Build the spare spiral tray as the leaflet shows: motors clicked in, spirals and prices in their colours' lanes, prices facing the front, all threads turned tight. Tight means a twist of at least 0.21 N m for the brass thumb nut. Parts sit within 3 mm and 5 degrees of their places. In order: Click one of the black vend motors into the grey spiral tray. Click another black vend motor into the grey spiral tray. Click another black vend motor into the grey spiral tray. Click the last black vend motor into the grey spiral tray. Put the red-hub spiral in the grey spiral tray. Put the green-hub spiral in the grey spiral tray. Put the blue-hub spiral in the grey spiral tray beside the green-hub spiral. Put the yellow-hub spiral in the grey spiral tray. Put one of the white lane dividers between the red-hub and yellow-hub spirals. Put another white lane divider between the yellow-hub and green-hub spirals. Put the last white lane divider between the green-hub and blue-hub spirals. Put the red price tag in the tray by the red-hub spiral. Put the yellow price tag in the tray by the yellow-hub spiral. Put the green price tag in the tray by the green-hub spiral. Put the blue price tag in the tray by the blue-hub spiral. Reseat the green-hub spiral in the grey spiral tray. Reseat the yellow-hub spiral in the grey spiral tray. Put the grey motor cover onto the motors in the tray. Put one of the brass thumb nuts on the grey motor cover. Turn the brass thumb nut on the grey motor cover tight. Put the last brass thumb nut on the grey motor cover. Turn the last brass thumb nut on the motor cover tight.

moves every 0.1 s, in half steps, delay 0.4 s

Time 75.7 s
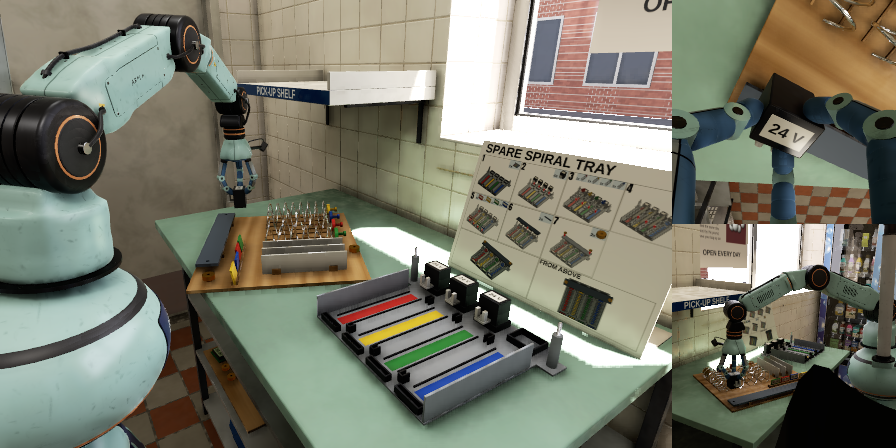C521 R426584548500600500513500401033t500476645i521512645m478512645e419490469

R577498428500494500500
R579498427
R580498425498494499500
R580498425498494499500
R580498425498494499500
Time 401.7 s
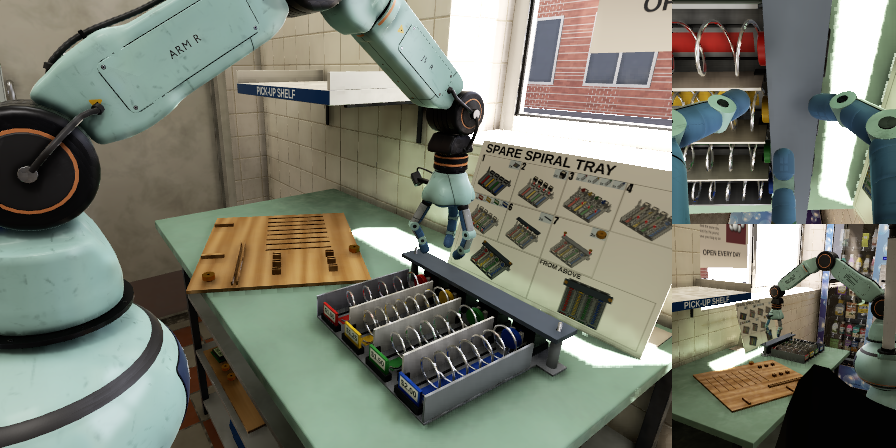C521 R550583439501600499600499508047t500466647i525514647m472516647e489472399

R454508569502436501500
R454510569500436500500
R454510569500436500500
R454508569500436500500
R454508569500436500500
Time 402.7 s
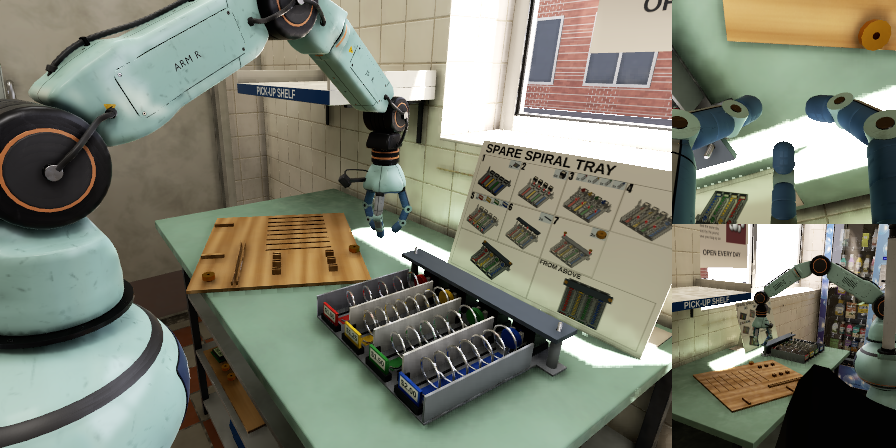C521 R524587476501600499528500596037t500473647i523513647m477513647e477479419

R479544534500470500500
R490540517502484501500
R495530506502492501500
R499516502
hold
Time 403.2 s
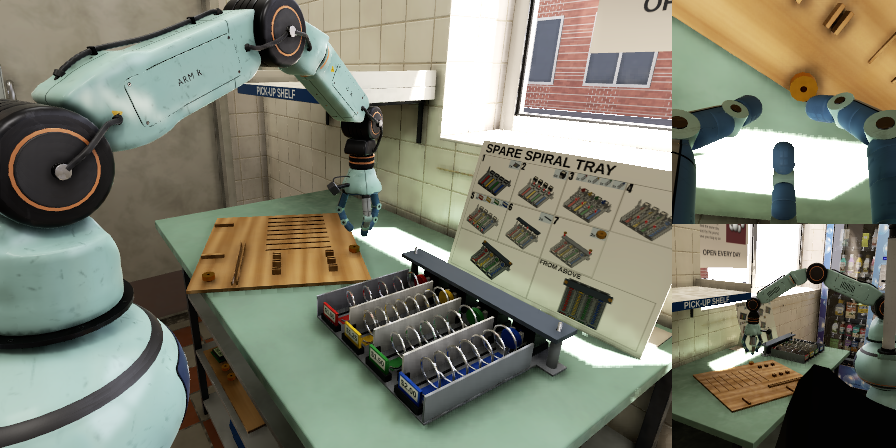C521 R513594492501600500476500597037t500473647i523513647m477513647e472489428

hold
hold
R498502499
R496506498
R495510497
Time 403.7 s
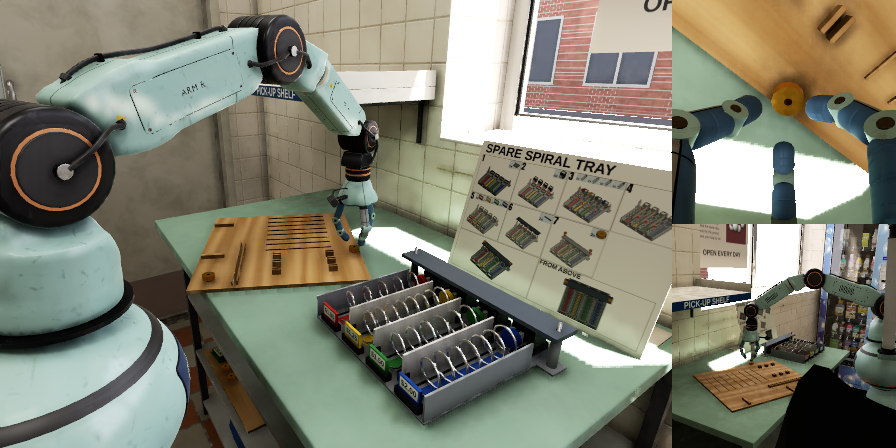C521 R511601495500600500468500595037t500473647i523513647m477513647e472494430

R495510497
R494510499
R494510499
R496510498
R498510499
R498512499
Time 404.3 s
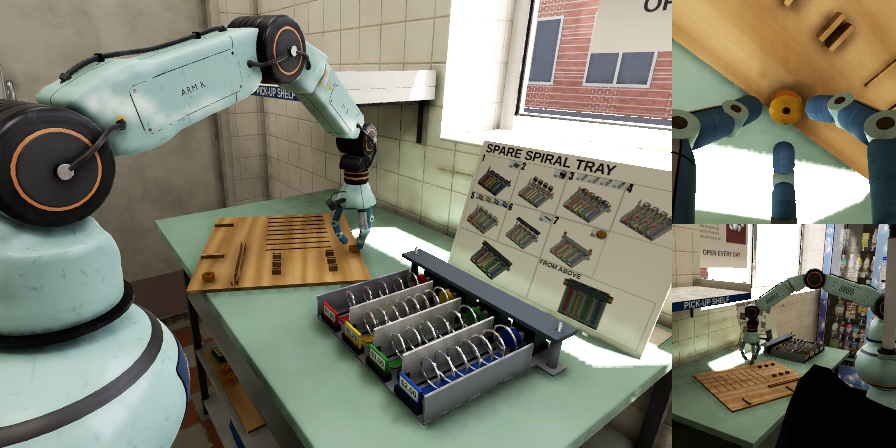C521 R510603494500600500468500595037t500473647i523513647m477513647e472494430

R500512500500502500500
R500510500
R500506500
hold
hold
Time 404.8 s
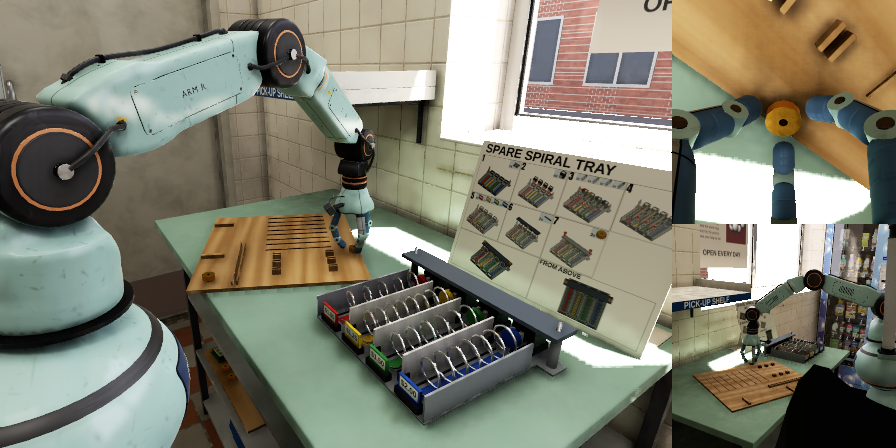C521 R509606494500600500468500595037t500473647i523513647m477513647e472496431

Rt500504500i497498500m503498500
Rt500505500i496497500m505498500
Rt500505500i496497500
Rt500505500i495497500m505497500
Rt500502499i497499499m502498499
Rt500506498i492496497m507495497
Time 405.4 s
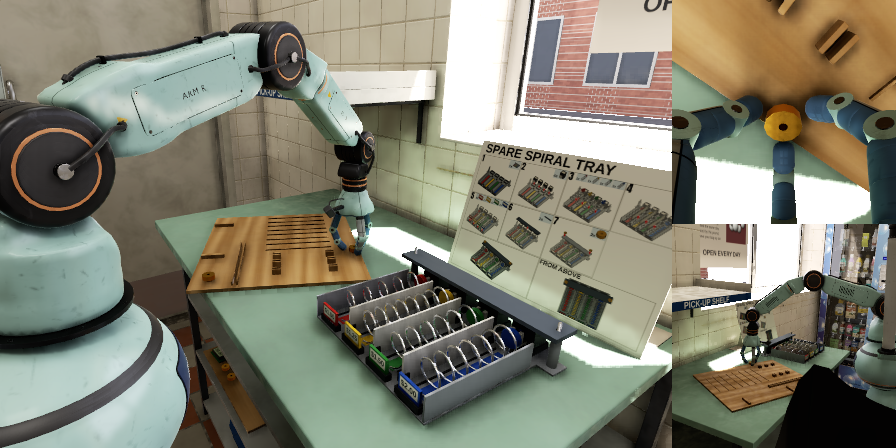C521 R510607494500600500469500595035t500475647i522513647m478513647e472497431

Rt500510496i488494494m512493494
Ri489494495
hold
R500488500
R501474498500498500500i491493496
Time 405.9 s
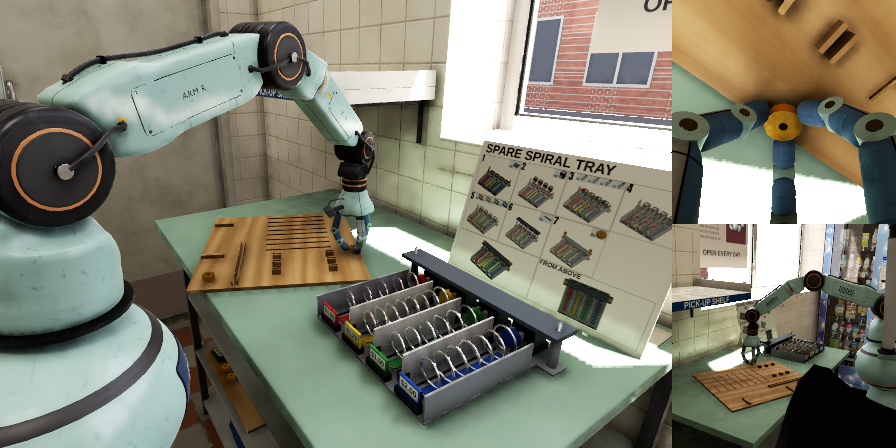C521 R510607494500600500469500595023t500480646i517510646m482510646e472497431

R509462491498486499500
R518456480498472499500
R528460469499460502500
R534468461499450502500
R539474456500442500500t500509496i490493494
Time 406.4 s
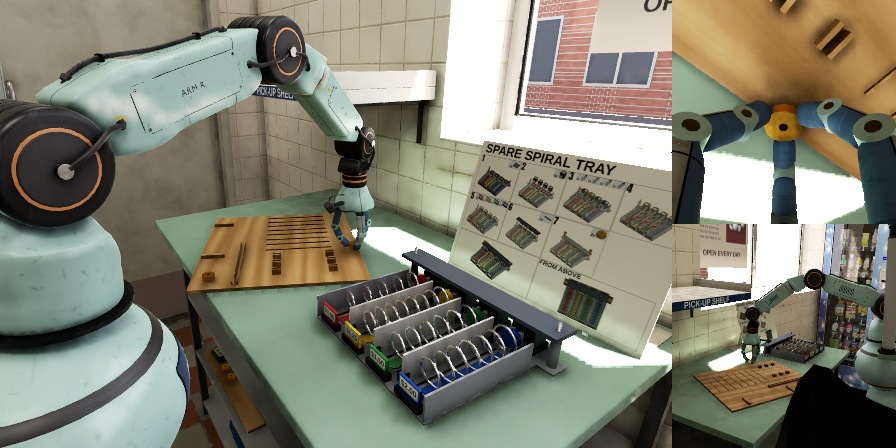C521 R510603493500600500467500594022t500481646i516510646m483510646e472495431

R539474455500438500500t500510495i488492493m513492493
R542472454498436499500t500512494i487491492m514491492
R543472452498436499500i487491492m515491492
R543472452498436499500
R543472452500434500500
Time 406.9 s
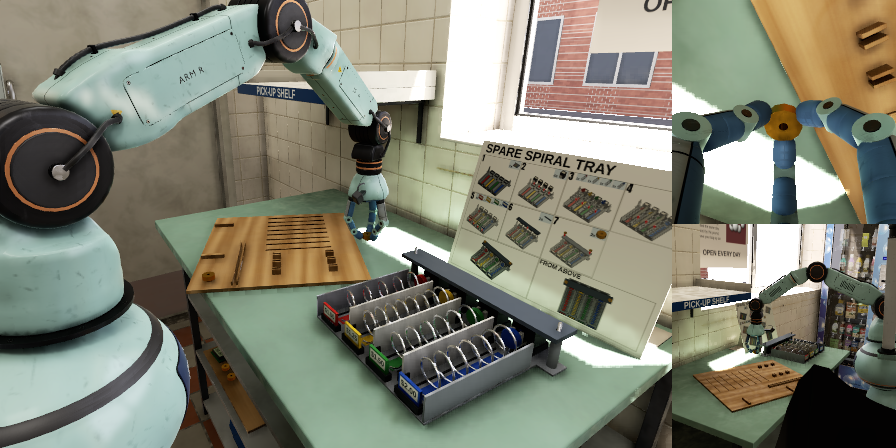C521 R517595485500600500434500575022t500481646i516509646m483510646e475486425

R541472451500434500500
R541472451498436499500
R539474456498442499500
R534478461500448500500
R529486467500454500500
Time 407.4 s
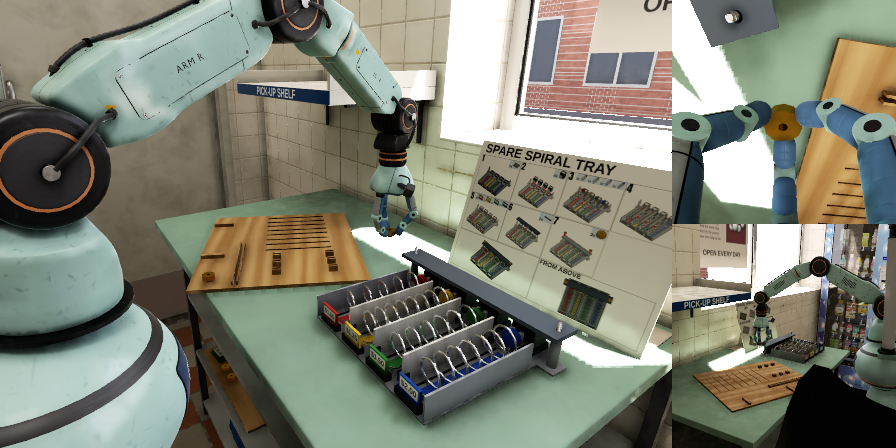C521 R530587471500600500402500518021t500481646i516509646m484510646e480480417

R525496470498460499500
R519508478498470499500t500511496i489492494m512491494
R512518488500484500500t500508497i492493496m509493496
R504516495500492500500
Rt500509496i492494496
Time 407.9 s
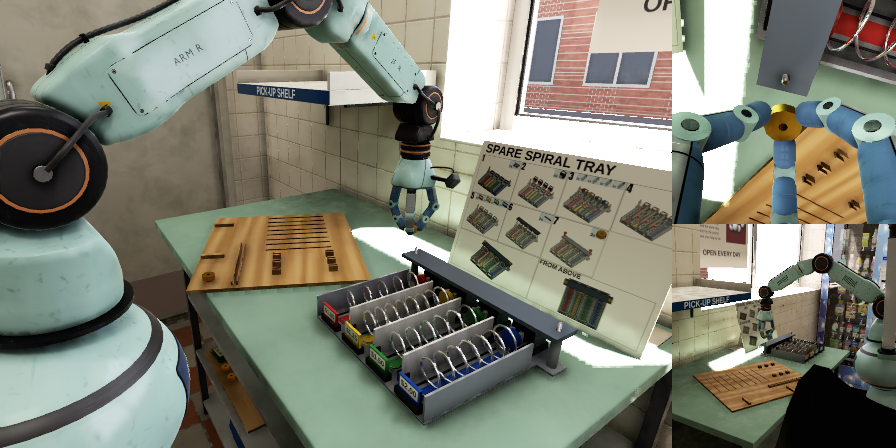C521 R540581460500600500405500469021t500481646i516509646m484510646e483476410

hold
hold
R500500500
R500506500
R500510500502500501500
R499512502
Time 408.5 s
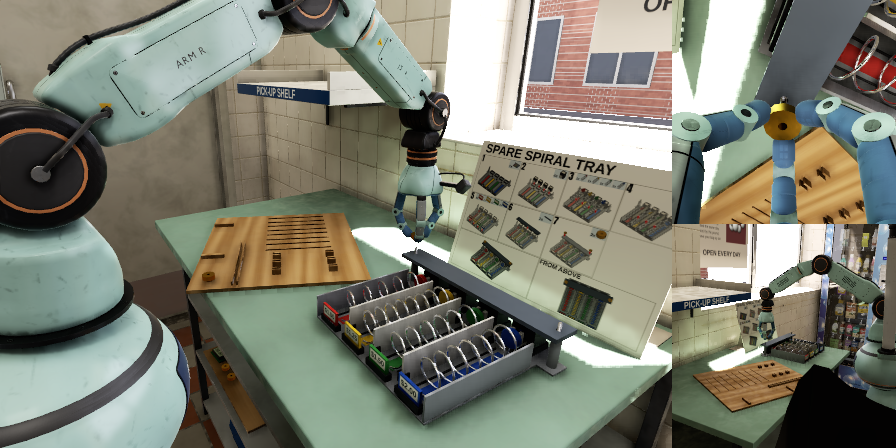C521 R542584458501600499409500458022t500481646i516509646m483509646e485477409

R500510500
R498512499
R498512499
R500512500
R500510500
R500510500
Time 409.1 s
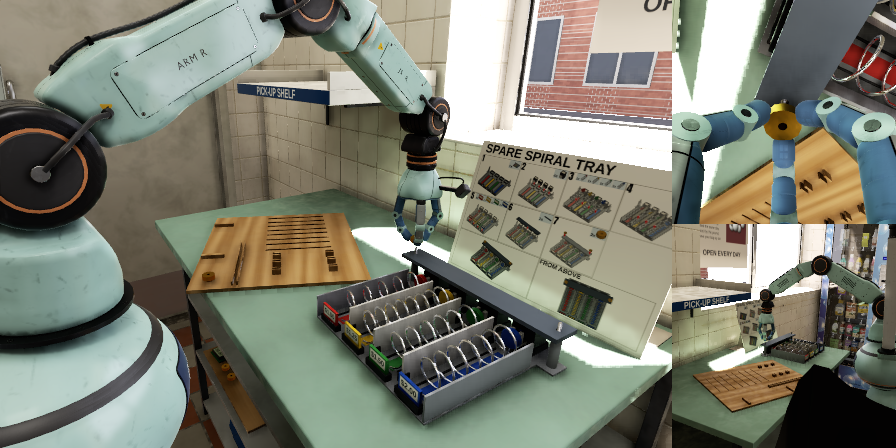C521 R542586458500600500409500458022t500481646i516509646m483509646e486478409

R500510500
R500512500
hold
hold
R500500500t500511495i490492494m511492494
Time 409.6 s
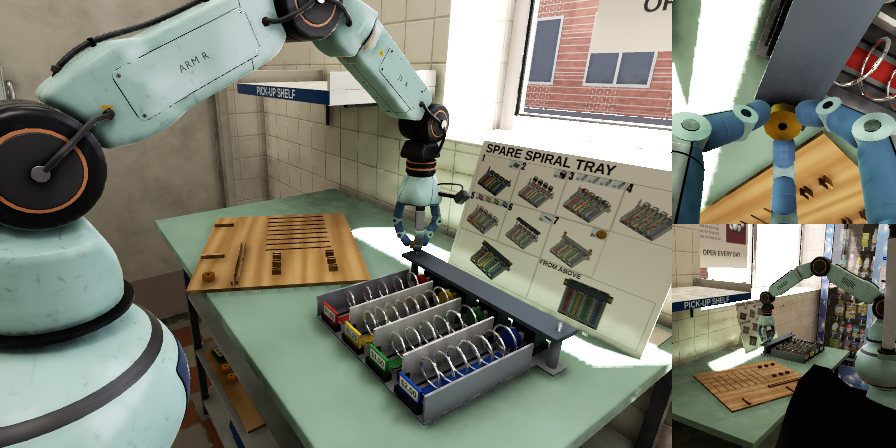C521 R541589458500600500409500458022t500481646i516509646m483509646e486480409

hold
hold
Ri491492495
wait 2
R499500502500546500500t500509496i492493496m509493495
R499502502500592500500
R500502500502610501500t500510495i490494495
R500502500502610501500t500512495i488493494m510491494
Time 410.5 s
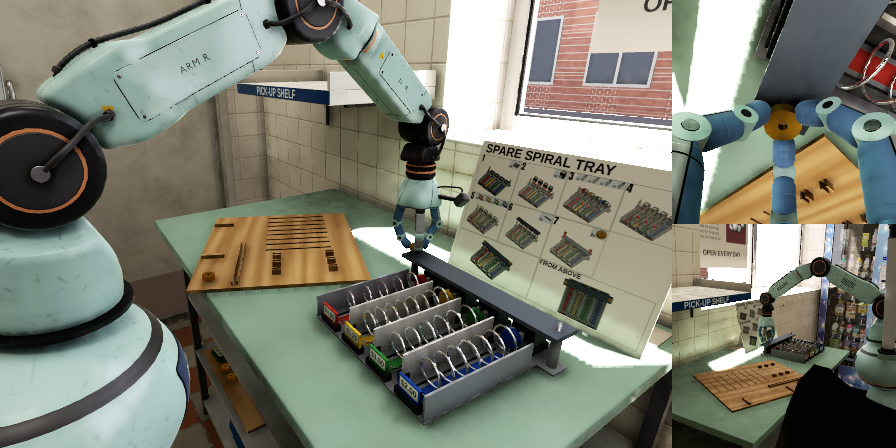C521 R542591458500600500409500458021t500481646i516508646m484509646e487481410

R500502500499610502500t500513494i487492493m512490493
R500502500499610502500i486492493
R500502500502610501500i487492493
R500502500502612501500t500513494
R500502500500612500500
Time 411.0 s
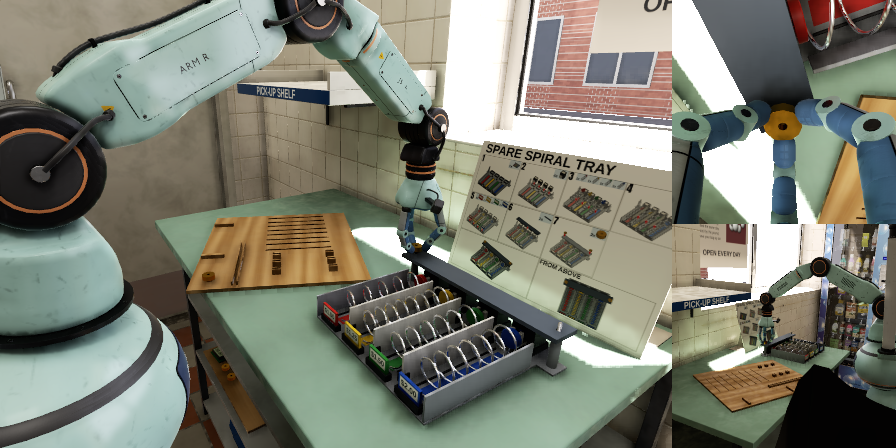C521 R542591458500600500408500540021t500481646i517508646m484509646e486480410

R500502500500610500500
R500502500502610501500
R500502500502610501500
R498502499502610501500
R498502499501610503500
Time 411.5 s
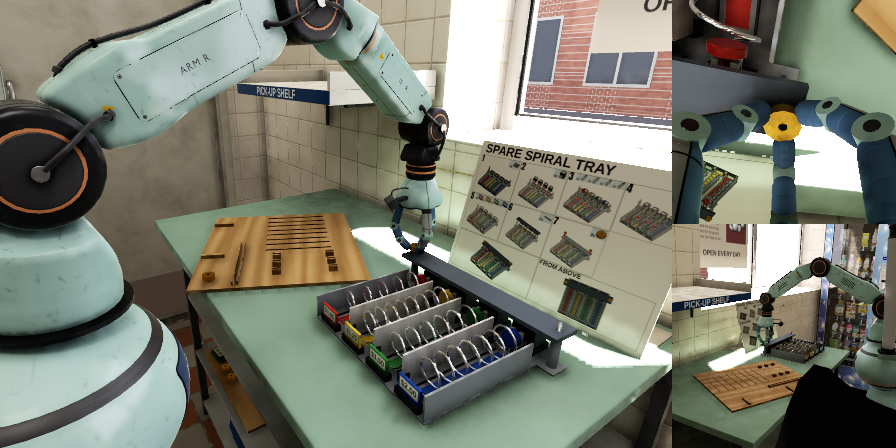C521 R542591458501600500488500599021t500481646i516508646m484509646e487481410

R500502500501612503500
R500502500500610500500
R498500499500610500500
R498500499500610500500
R498502499502612501500
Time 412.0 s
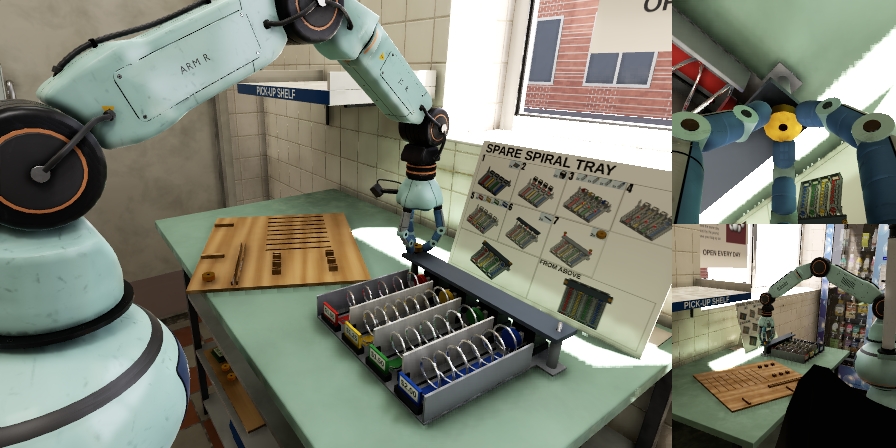C521 R542591458500600501579499562021t500481646i516509646m484509646e487481410

R498502499502610501500
R500500500502610501500
R499500502500610500500
R497500501500610500500
R498500499502610501500i487490492m512489492
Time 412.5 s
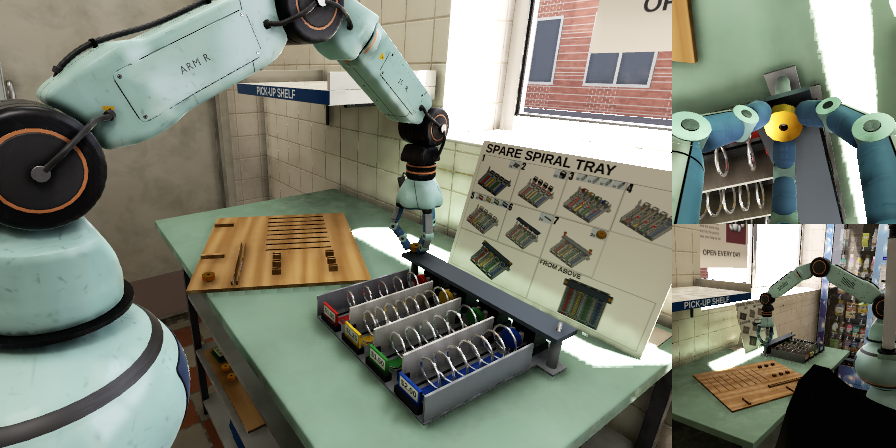C521 R542591458501600500593499464021t500481646i516509646m484510646e487481410

R500500500502610501500
R499500502500610500500
R499500502500610500500
R499500502502604501500
R500500500502564501500
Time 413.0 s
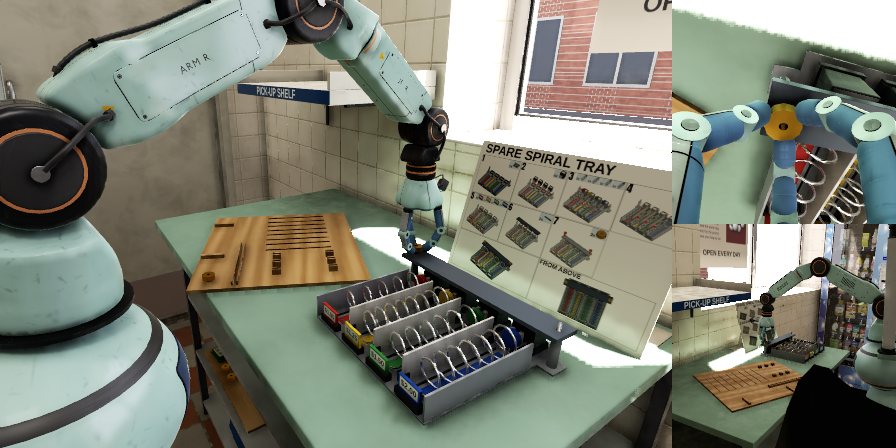C521 R542591458501600500517500402021t500481646i517508646m484509646e487481410

R500500500500524500500
Rt500511495i489493494m509490495
hold
Rt500507497i493496497m505494497
Rt500502499i498498499m502498499
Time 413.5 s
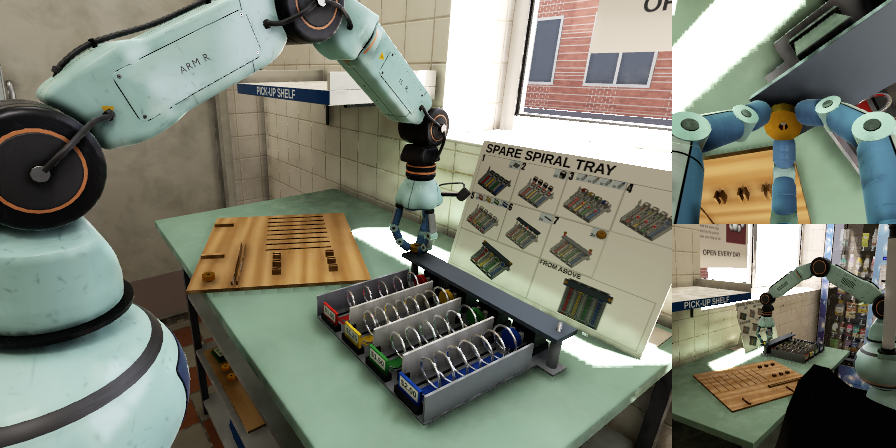C521 R542591458500600500442501419021t500481646i517508646m484509646e487481410

Rt500499500i501500500m500501500
Rt500497500i502501500m498502500
Ri502501500
hold
R500500500500494500500
R500500500500454500500i501501500m499500500
R500500500498412499500m499500500
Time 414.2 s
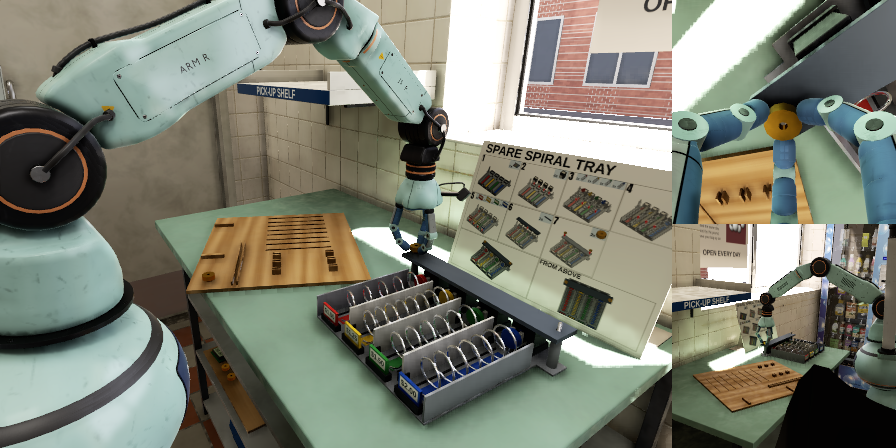C521 R542591458500600500441500419025t500479646i518509646m483510646e487481410

R500500500498394499500t500499500i501501500
R500500500500390500500i501501500m499501500
R500500500500390500500
R500500500498390499500
R500500500498388499500
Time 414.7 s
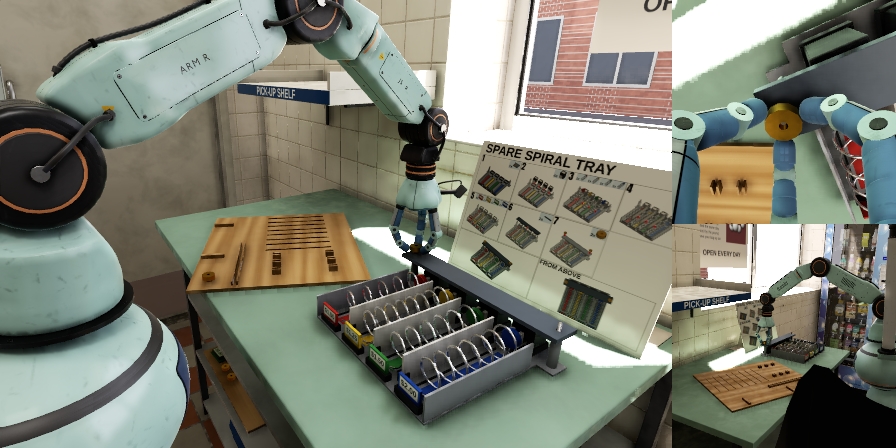C521 R542591458500600500462500408028t500477646i520510646m481511646e486481410

R500500500500388500500i500501500m499500500
R500500500500388500500
R500500500498388499500
R500500500498390499500
R500500500500390500500
